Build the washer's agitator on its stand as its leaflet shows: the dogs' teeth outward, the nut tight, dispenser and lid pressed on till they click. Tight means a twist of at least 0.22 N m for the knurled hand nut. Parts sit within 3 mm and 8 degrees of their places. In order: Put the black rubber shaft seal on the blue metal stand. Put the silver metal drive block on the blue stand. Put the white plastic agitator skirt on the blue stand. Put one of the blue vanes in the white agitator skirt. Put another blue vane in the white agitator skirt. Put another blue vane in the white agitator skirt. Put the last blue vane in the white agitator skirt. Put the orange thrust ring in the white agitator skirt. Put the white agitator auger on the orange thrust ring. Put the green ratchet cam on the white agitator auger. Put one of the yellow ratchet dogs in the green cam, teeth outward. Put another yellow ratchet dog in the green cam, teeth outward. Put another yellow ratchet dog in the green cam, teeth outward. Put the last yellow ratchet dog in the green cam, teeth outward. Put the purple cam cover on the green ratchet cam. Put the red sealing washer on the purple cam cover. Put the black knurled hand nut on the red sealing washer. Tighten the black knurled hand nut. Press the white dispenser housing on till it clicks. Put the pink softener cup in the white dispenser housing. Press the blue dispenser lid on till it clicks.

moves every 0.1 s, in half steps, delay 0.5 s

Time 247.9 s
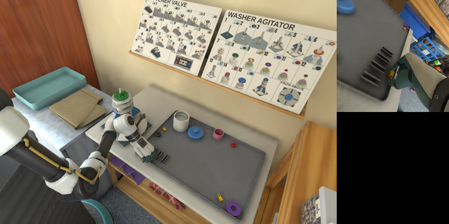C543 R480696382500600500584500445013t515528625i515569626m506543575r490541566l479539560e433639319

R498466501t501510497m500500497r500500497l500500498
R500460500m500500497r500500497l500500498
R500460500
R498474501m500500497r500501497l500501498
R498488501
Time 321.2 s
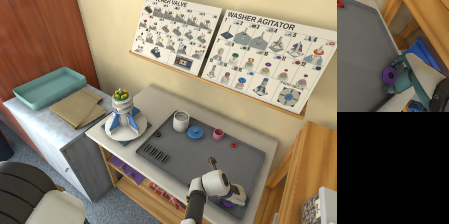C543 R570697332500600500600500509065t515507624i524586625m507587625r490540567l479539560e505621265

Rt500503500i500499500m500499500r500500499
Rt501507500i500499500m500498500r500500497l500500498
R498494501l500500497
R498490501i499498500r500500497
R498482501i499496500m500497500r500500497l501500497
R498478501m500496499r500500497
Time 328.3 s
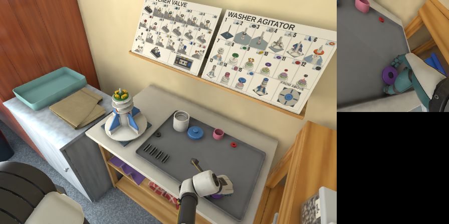C543 R559697341501600500589499546072t515503625i524590625m506590625r490540566l479539560e503622261

Rt500504500i500495500m500495500
Rt500504500i500495500m500495500
Rt500505500i500495500m500495500
Rt500499500i500499500m500495500
Rt500501500m500500501
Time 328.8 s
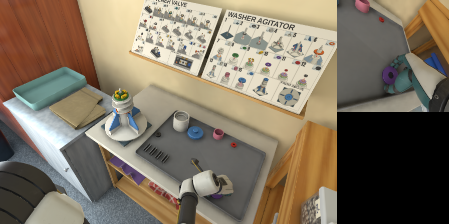C543 R559697341500600500589500546061t515507625i524581625m506584625r490540566l479539560e503622261

Rt500506500i500497500m500499500r500500499l500500499
R498500499t500508500r500500497l501500497
R498496499m500498500
R498492499i500496499r500500497
R497484503m500496499r500500497l500500498
R490478507500498500500l500500498
R479478514500496500500t501507500i499497500r500501498l500501498
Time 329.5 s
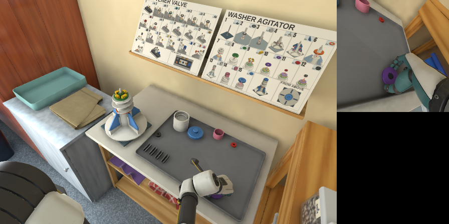C543 R559697341500600500589499546055t515509625i524578626m506578625r490540566l478539559e503622261

R470480521498494501500
R455484531498492501500
R441488541500488500500r500501498l500500499
R431492550500486500500
R424496554500484500500
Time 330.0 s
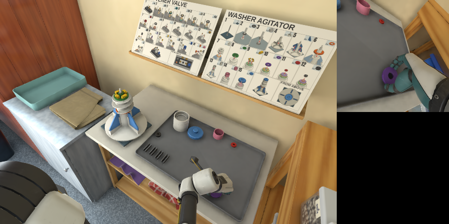C543 R557694342500600500589500546053t515509625i524577625m506578625r490540561l479539555e504620260

R417498558500484500500
R415498559500484500500
R413496561500484500500
R415498561500482500500
R415498561501482502500
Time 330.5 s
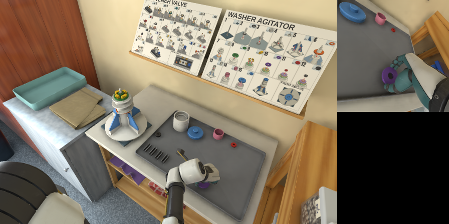C543 R543691352500600500584500555054t515510625i524578625m506578625r490541559l478540554e499626262

R417498558501484502500
R420496555502484499500
R428496549502486499500
R442496539500490500500
R455498531500492500500
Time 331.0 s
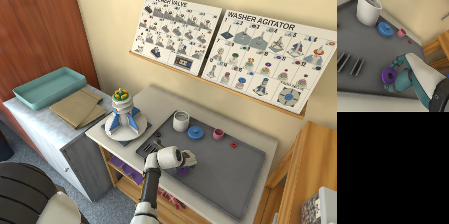C543 R521691369500600500574500567054t515510625i524578625m506578625r490541559l478540554e482637273

R467500522500492500500
R475502515
R486506508
R494506502t499505500i500497500m500498500
R499502498t500502500i500499500m500499500
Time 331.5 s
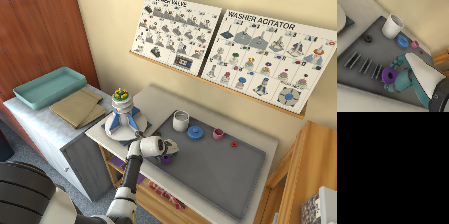C543 R502691382500600500565500576054t515510625i524578625m506578625r490541559l478540554e466642285

R499500498t500499500i500501500m500501500
Rt500497500i500504500m500503500
Rt500495500i500506500m500505500
Rt500494500i500510500m500509500r500500502l500500502
Rt500498500i500507500m500507500l500500503
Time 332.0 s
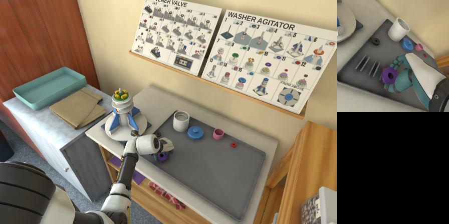C543 R498693385500600500563500578054t515509625i524578626m506578625r490541559l478540554e462642288

Rt500501500l500500503
Rr500500502l500500503
R498498501
R498500501t500503500i500496500m500495500r500499505l501499503
Rt500503500
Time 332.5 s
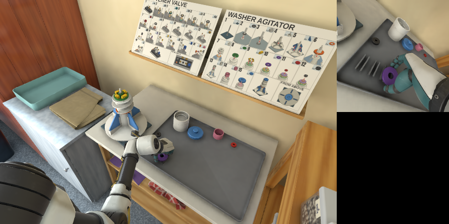C543 R498693385500600500563500578067t515504625i524586626m506586625r490541560l478540554e462642288

Rt500503500m500495500
Rt500503500i500496500m500495500
Rt500503500i500496500m500495500
Rt500503500i500495500m500495500
Rt500504500i500495500m500498500
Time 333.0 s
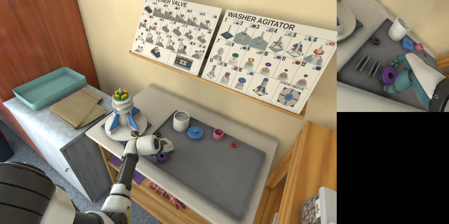C543 R498694385500600500563500578065t515506625i524586626m506586625r490541564l478539559e462642288

Rt500499500i500495500m500501500
Ri500495500
Rt500503500i500499500m500497500
Rt500508499i500499499m500496499r500500497l500500498
R499492498
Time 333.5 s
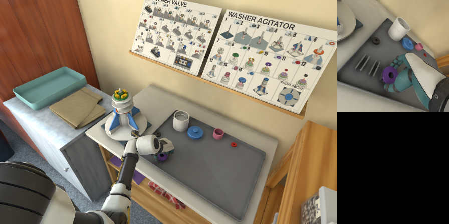C543 R498694385500600500563500578056t515509625i524580626m506579626r490540566l479539560e462642288

R499486498i499497499m500497499r500500497l501500497
R498478499i499496500m500496499r500500497
R498472499r500500497l501501497
R498464501
R498462501
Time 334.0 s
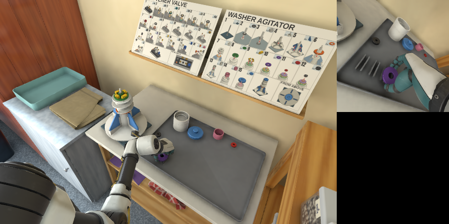C543 R498694385500600500563500578054t515510624i524578625m506579625r490540565l479539559e462642288

R498472501t501506500i500497500r500501499l500501498
hold
hold
hold
R488478510500492500500t500509500i499496500m500495500r499501499
